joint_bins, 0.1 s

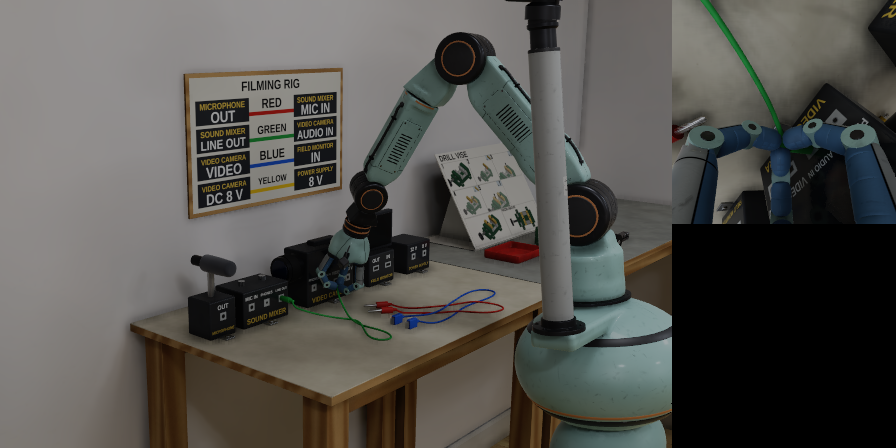R joints -16 28 116 -40 11 51, 499 120 41, 36 0 -93, 93 4 36, 4, tips 0 -11 133, 10 2 132, -9 1 132. Torso joints 287. Base. Camera -743 1527 603, 65 -73 -21, -75 -66 0

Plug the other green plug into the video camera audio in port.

128 128 127 131 129 125 7 128 128 128 128 128 128 128 128 128 128 128 128 128
